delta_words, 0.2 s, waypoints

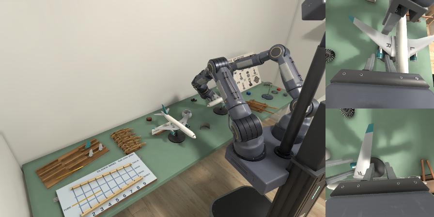R 434 751 1367, -15 99 0, 84 13 53, 32. L 349 760 1316, 55 79 27, 59 -15 -79, 29. Base. Camera 848, -1 53 85, 100 1 0

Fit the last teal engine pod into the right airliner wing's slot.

R right 2 up 6 away 1 tipaway 0 open 1 L left 6 up 6 near 2 B500500500
